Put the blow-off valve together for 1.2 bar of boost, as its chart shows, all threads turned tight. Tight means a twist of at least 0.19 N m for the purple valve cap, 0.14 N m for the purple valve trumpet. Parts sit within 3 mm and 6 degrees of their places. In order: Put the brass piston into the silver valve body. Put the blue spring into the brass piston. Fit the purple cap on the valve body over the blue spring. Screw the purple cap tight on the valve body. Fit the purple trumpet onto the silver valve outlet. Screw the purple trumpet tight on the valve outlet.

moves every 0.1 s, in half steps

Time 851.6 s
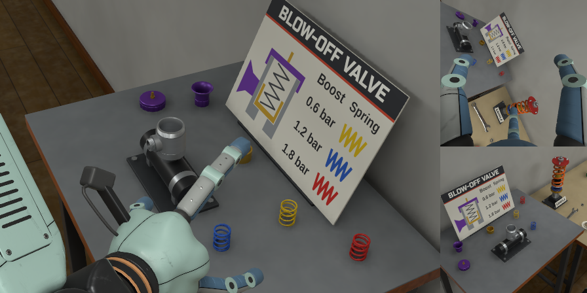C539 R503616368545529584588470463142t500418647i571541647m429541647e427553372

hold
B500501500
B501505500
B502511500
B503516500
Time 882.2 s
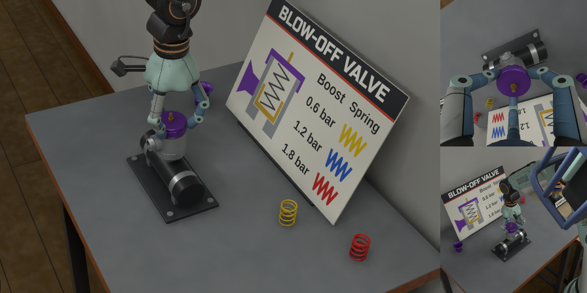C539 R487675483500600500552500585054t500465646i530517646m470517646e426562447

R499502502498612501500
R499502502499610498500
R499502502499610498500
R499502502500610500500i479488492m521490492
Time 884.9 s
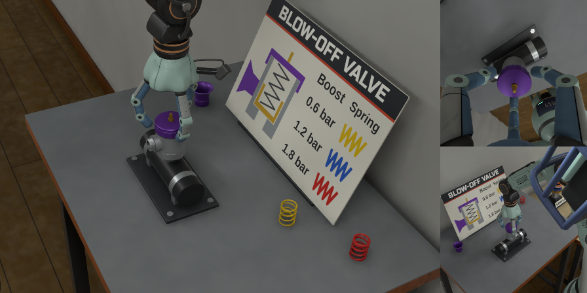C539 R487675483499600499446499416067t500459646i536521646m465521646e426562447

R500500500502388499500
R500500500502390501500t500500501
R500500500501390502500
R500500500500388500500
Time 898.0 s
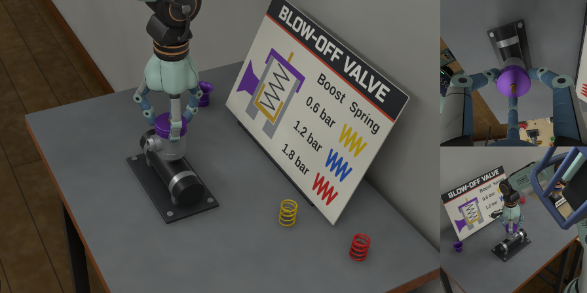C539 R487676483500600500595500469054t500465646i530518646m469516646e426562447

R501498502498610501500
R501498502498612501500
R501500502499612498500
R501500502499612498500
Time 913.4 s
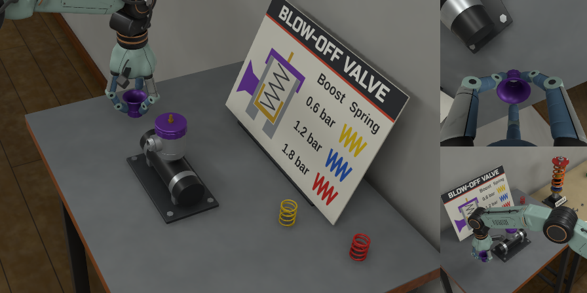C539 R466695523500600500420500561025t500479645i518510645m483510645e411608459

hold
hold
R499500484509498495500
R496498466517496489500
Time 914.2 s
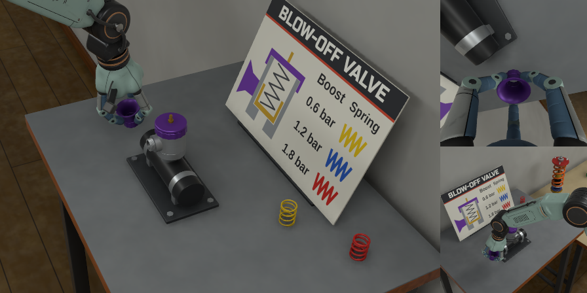C539 R464693511516596521418501557025t500479645i518510645m483510645e405584446

R485496448525498472500
R485496450523498470500
R485494450520498469500
R486494452520498469500
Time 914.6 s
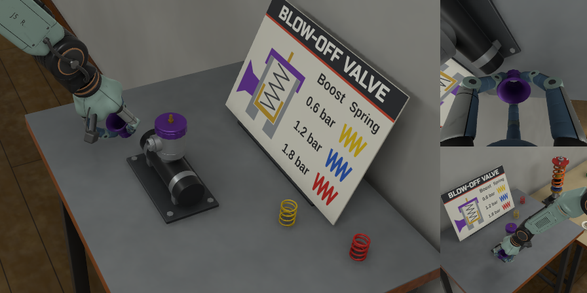C539 R461692501536586538418510556025t500479645i518510645m483510645e398573436

R488496451518500468500
R490496451515500466500
R490494451512500463500
R488494453512500463500
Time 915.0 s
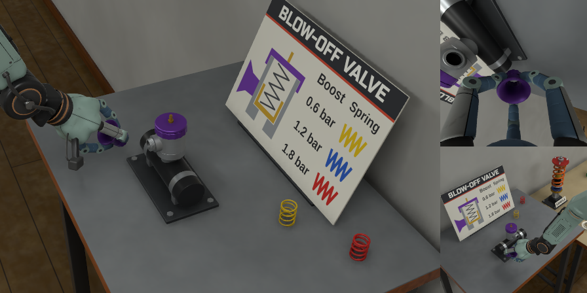C539 R459690492553571547421521557025t500479645i518510645m483510645e396570432

R491494455510502464500
R493494454508502462500
R495494454506502463500t500523488m527483482
R495492456505502461500
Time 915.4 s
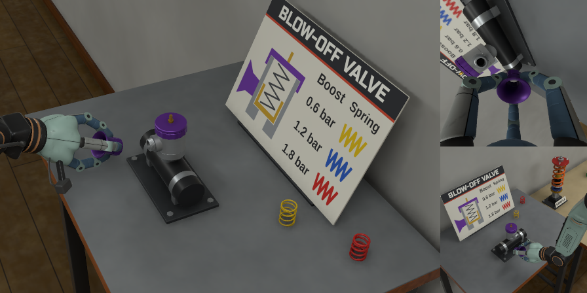C539 R457688480572548550431540560025t500479645i518510645m483510645e399573435

R500492458503504462500
R505494461501506462500
R516494470503506462500
R524496482503504462500
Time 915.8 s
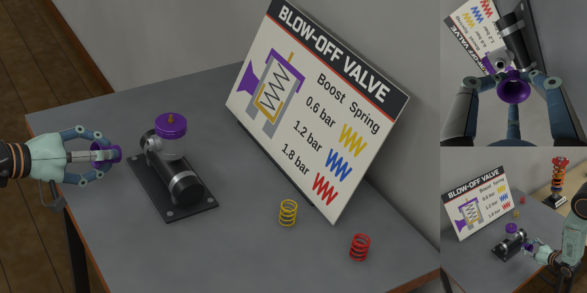C539 R459686472584525548447557563025t500479645i518510645m483510646e407583441

R529500493504504463500
R528500504507504467500
R526502509505502476500
R522502510504502484500
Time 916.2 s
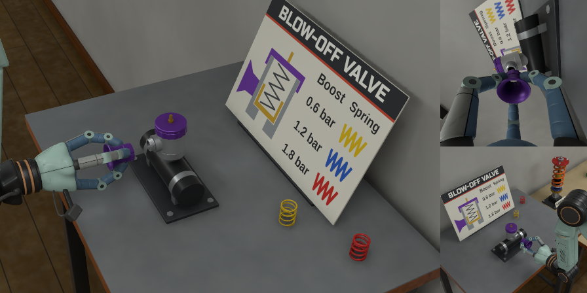C539 R465685471588504547462566565025t500479645i518510645m483510646e416596446

R512500507
R505500503501500498500
hold
hold
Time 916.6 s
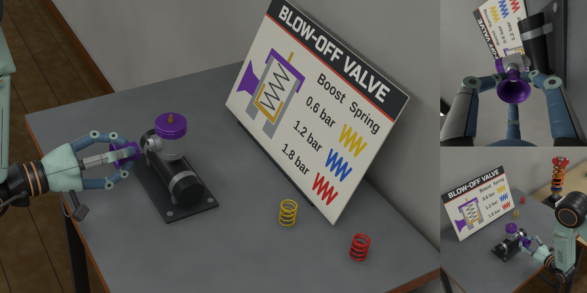C539 R467685472589500546465566566025t500479645i518510645m483510646e417598447

hold
hold
R501500502
hold
R501500502
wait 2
R512498507
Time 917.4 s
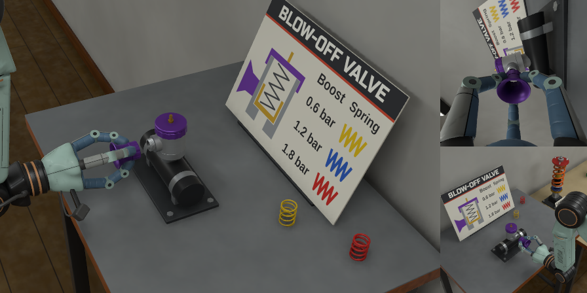C539 R467685473589500546465566566025t500479645i518510645m483510646e417598447

R522496512
R522496512
R517498509
R515500508
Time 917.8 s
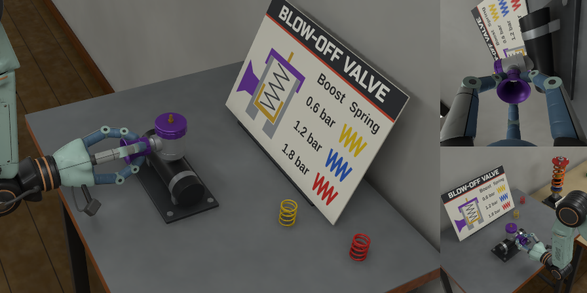C539 R472685475589500546465566566025t500479645i518510645m483510646e417597446

R514500506507500504500
R510500505540500522500
R505500503574500539500
R505500503591500548500
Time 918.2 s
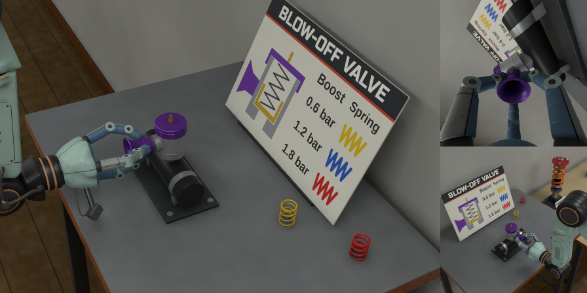C539 R473684476588500547457539582025t500479645i519509645m483510645e417598445

R505500503594500551500
R505500503596502551500
R505502503596502551500
R503502503594500551500i473483482m525483482
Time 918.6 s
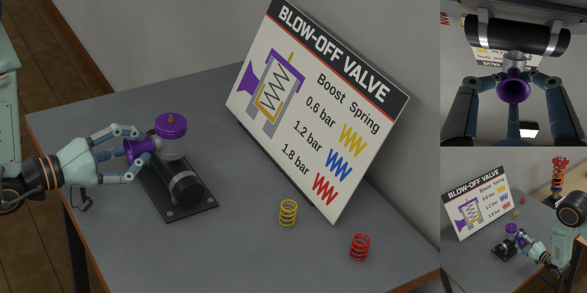C539 R473684476589500546459452578025t500479645i518509645m483510645e417598446

R503502503594500551500
R503502503596500551500
R504502505596500549500
R504502505596500551500
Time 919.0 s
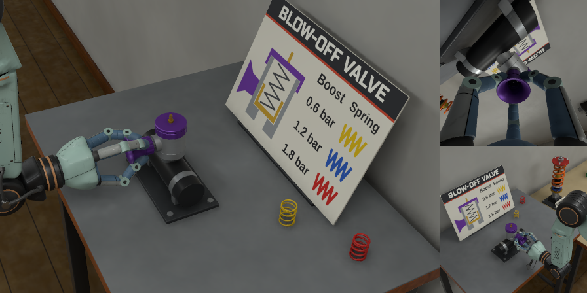C539 R473684475589500546487404523025t500479645i518510645m483509645e417598446

R504502505594500551500
R504500505594500551500
R502500506596500551500
R502500506596500549500
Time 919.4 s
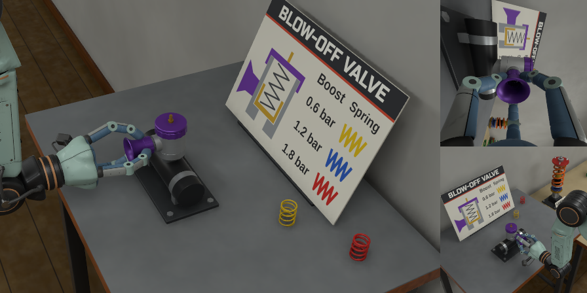C539 R473685475589500546524414455025t500479645i518510645m483509645e417597445

R502500506596500549500
R502500506596500549500
R502500506596500551500
R502500506598498550500
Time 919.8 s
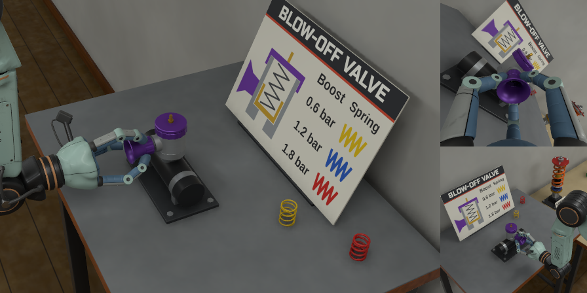C539 R473685476589501546545477414025t500480645i518510645m483509646e417597446

R502498506596500549500
R502498506596500549500
R502498506596500549500
R503498503596500551500
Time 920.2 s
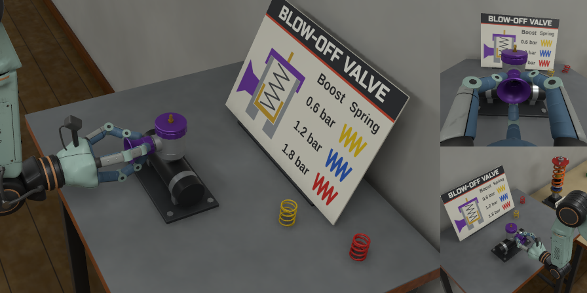C539 R473685476589500546541545421025t500480645i518510645m483510645e417598446

R503498503596500551500
R501498504598500550500
R503498503591500546500
R503498503557500529500
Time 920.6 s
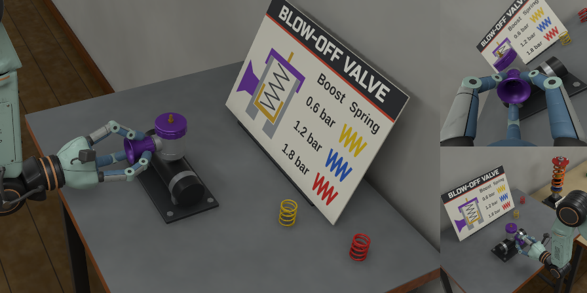C539 R473685476588500547512597477025t500480645i518510645m483510645e417598445

R503498503522500510500
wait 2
Rt500518491i479486488m520486487
Rt500506498i493495497m507495497
Rt500499500i501500500m499500500
R503498503493500496500t500497500i502501500m497501500
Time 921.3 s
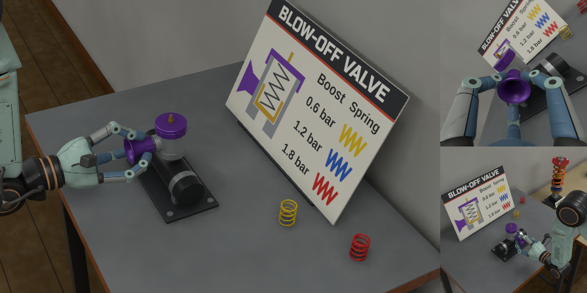C539 R473685476588500547510598481027t500479646i520511646m482511646e417598445

R503498503458500477500t500495500i504502500m496502500
R502500501421500459500i503501500
R500500500404500449500t500498500
R500500500401500448500m498501500
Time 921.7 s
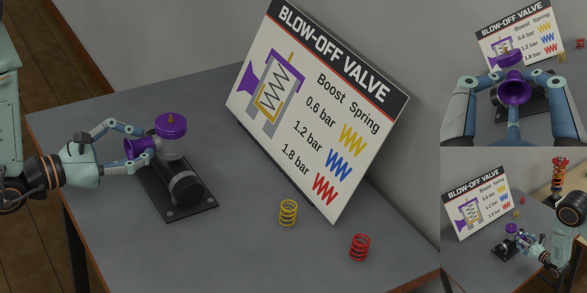C539 R473684476589500546532572438036t500474646i523513646m478512646e417597446

R500500500404500449500t500499500i501501500m498501500
R500500500402498450500t500498501m498502501
R498500501401498448500t500498501i502501501m498501501
R499500498401500448500t500498501
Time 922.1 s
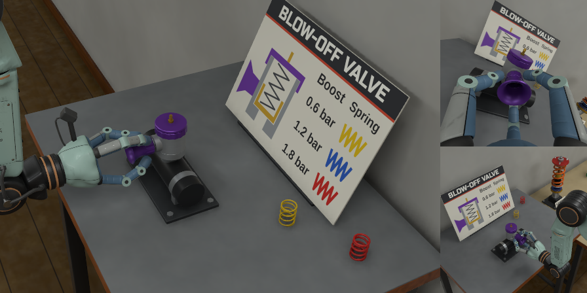C539 R473684476588500547547497412039t500472646i524514646m476514647e417597445

R500500500401500448500
R500500500402500450500
R500500500402500450500
R500500500401498448500m499501500
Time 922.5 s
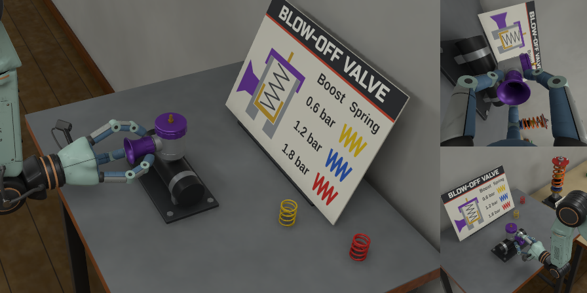C539 R473685476589500546530424443041t500472647i525514647m476514647e417597446

R500500500401498448500
R500500500401500448500i500501500
R500500500401500448500
R500500500401500448500
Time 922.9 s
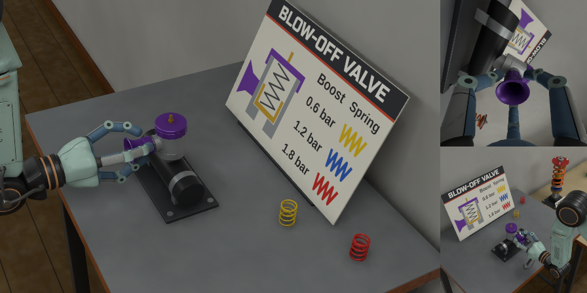C539 R473685476589500547494401512042t500472647i525514647m475515647e417598446

R500500500401500448500
R498500501402500450500
R500500500402500450500
R500500500401500448500
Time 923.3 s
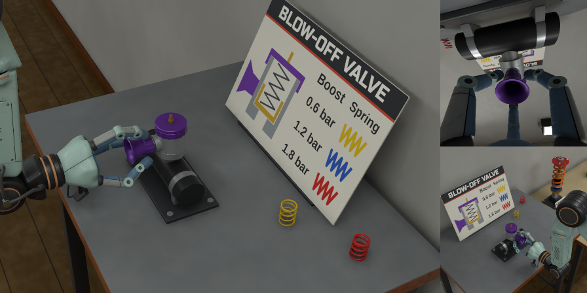C539 R473685476589500546462443573042t500472647i525515647m475515647e417597446

R500500500401500448500
R500500500404500449500
R500500500401498448500
R499500498407498452500
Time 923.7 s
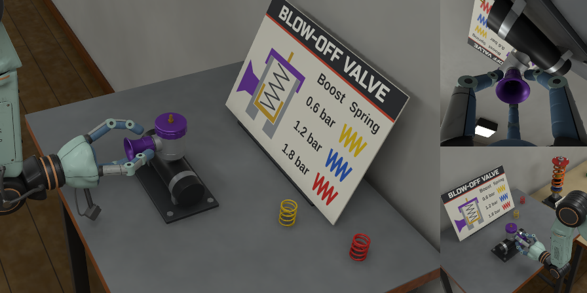C539 R473685476588500547455523586042t500472647i525515647m475515647e417598446

R499500498443500469500
R500500500480500489500
hold
hold
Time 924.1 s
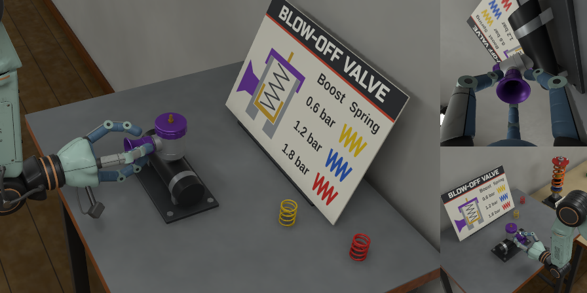C539 R473685476588500547459550577042t500472647i525515647m475515647e417597445

Rt500505500i495497500m505497500
R500500500499500498500
Rt500505500i495497500m505497500
Ri495497500m505497500
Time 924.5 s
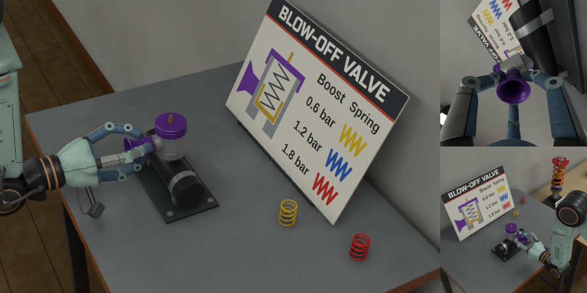C539 R473685476588500547460550576033t500475647i521512647m479512647e417598445

Rt500505498i493496497m506496497
R500500500506500505500t500514494i483490491m516491491
R500500500540500522500t500521490i475485484m524486485
R500500500577502542500t500517492i480488488m518489489
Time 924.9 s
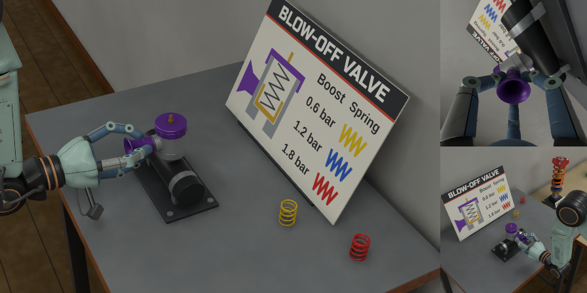C539 R473685476588500547455529585027t500478646i518511646m482511646e417598445

R500500500596502551500i479488488m518489489
R501500502599500552500t500519491i477486486m521487487
R501500502599500552500t500522489i474484482m524485484
R500500500599500552500t500524487i471483480m527483482
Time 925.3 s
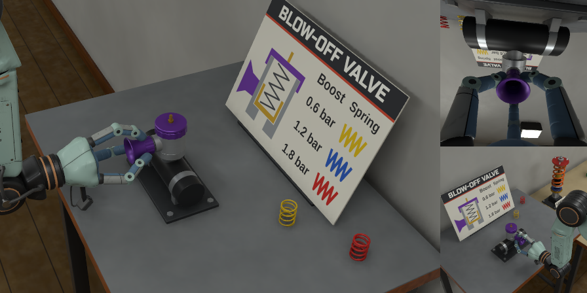C539 R473684476589500546461449576027t500478646i518510646m483511645e417597445

R501500502598500550500
R501500502598500550500
R501500502599500552500
R501500502599500554500
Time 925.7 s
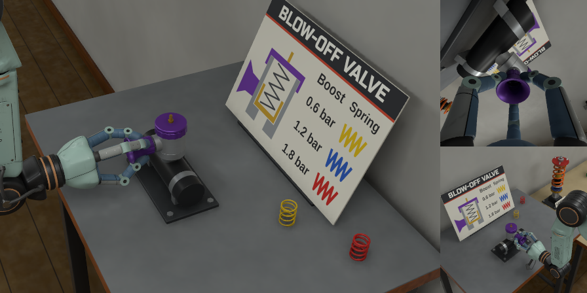C539 R473684476589500546491402518026t500478646i518510646m483511645e417597445

R501500502601500552500
R499500502601500552500
R499500502599500552500
R499500502599500552500
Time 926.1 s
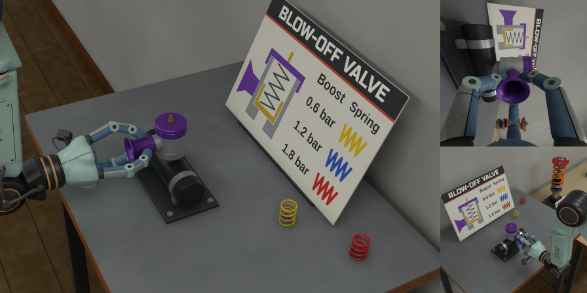C539 R473685476589500546524414455026t500478645i518511646m482511646e417597445

R499500504599500552500
R499500504598500550500m527482481
R499500502601500552500
R499500502601500552500
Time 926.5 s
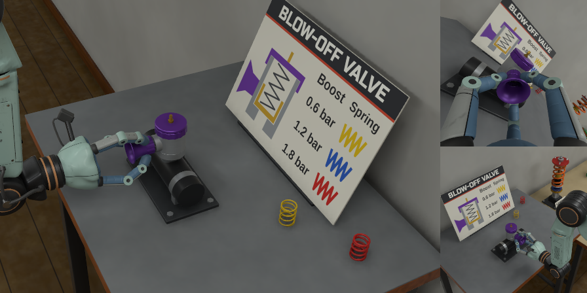C539 R473685476589500546545481413026t500479645i518511646m482511646e417598446

R499498504599500552500
R499498504598500550500
R499498502598500550500
R499498502598500550500
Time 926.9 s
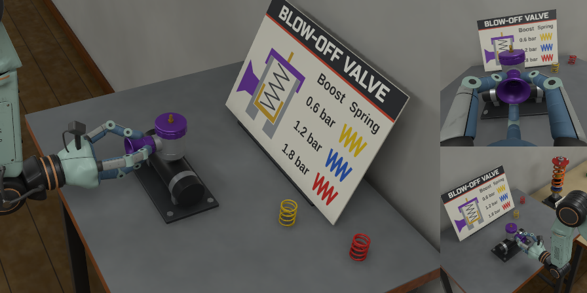C539 R473685476589500546534568435026t500479645i518511646m482511646e417598446

R501498502599500552500
R501498502593500548500
R501498502558500529500
R499498502522500510500
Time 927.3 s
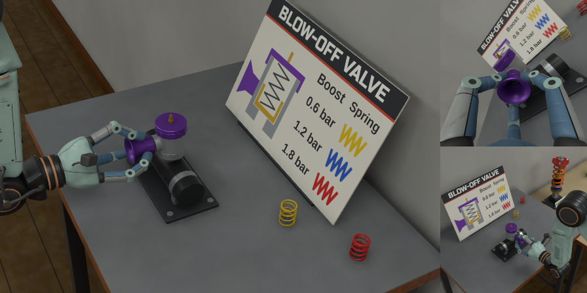C539 R473685476589500546510598481026t500479645i518511646m483511645e417598446

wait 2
R501498502t500517492i478487486m520485487
Rt500506498i492495497m507495497
Rt500499500i501500500m499500500
R501498502492498494500t500497500i502501500m497501500
R501500502458498477500t500495500i503502500m496501500
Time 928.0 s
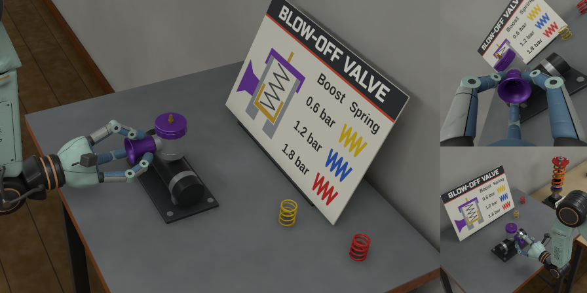C539 R473685476589500546510598481030t500478646i520512647m481512646e417598445

R501500502421500459500
R500500500404500449500t500499500i501500499m498501500
R500500500401500448500
R500500500401500448500
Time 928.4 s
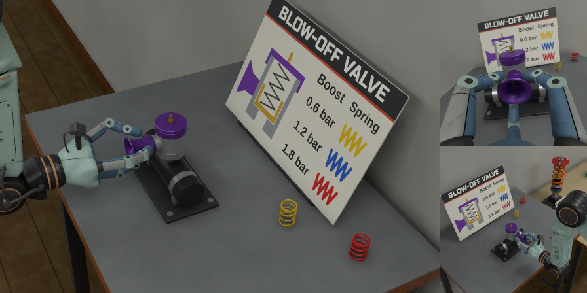C539 R473685476589500547536564432036t500474646i522514646m478513646e417598446

R500500500401500448500t500499500i502500500m498501500
R499500498401500448500t500498501i502501501
R500500500401500448500t500497501i502501501m498501501
R500500500402500450500
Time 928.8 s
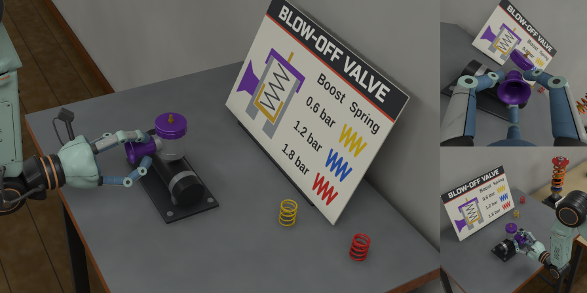C539 R473684476589500546545475414039t500473646i524514646m476514646e417598446

R500500500402500450500i501500500m499500500
R500500500402498450500m499500500
R500500500402498450500
R502500499401500448500
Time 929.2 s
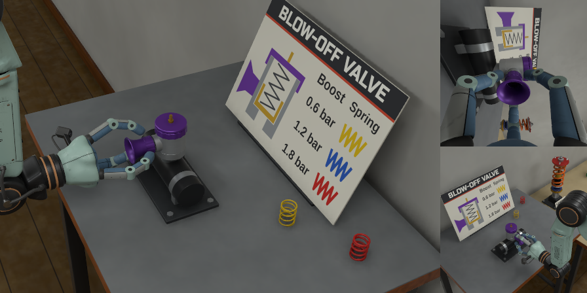C539 R473685476588500547522412458041t500472646i525514646m475514646e417597445

R500500500401500448500
R500500500401500448500
R500500500401500448500
R500500500402500450500
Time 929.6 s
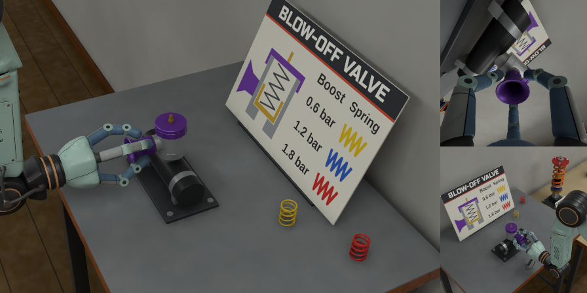C539 R473685476589500546484406530041t500472646i525514646m475514647e417598446

R500500500401500448500
R500500500401498448500
R500500500402500450500
R500498500401500448500
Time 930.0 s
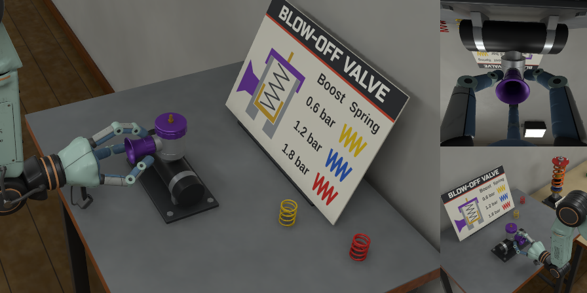C539 R473685476589500546457462582041t500472646i525514646m475514647e417597445

R500500500409500452500
R500500500443500471500
R500500500480500489500
hold
